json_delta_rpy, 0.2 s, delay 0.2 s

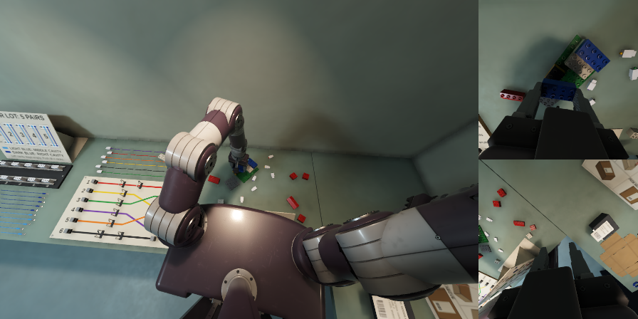R 192 -426 403, 0 -1 -100, -49 -87 1, 42. L 434 106 84, 0 0 -100, -12 -99 0, 62. Base. Head 12 60. Camera 7 13 926, 49 10 -87, 21 -98 0

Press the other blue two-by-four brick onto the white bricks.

{"right": {"position": {"x": 0.3, "y": -0.1, "z": -0.1}}, "left": {"position": {"x": 15.7, "y": -17.8, "z": -9.1}, "rotation": {"roll": -0.1, "pitch": 0.1, "yaw": -9.3}, "grip": 0.56}}
